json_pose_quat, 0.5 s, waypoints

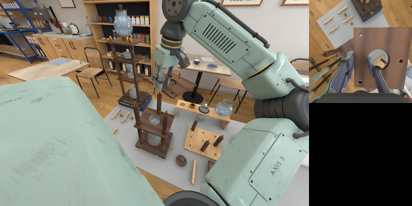R 491 319 385, -1 16 -99, 99 -12 -3, 36. Base. Head 48 42. Camera 212 62 615, 50 55 -67, 74 -67 0
{"arm": {"position": [0.491, 0.319, 0.385], "rotation": [0.063, -0.745, -0.662, -0.048], "gripper": 0.036}, "base": [0.000, 0.000, 0.000], "head": [0.833, 0.730]}

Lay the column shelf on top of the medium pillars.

{"arm": {"position": [0.424, 0.297, 0.380], "rotation": [0.088, -0.536, -0.839, -0.023], "gripper": 0.028}, "head": [0.830, 0.730]}
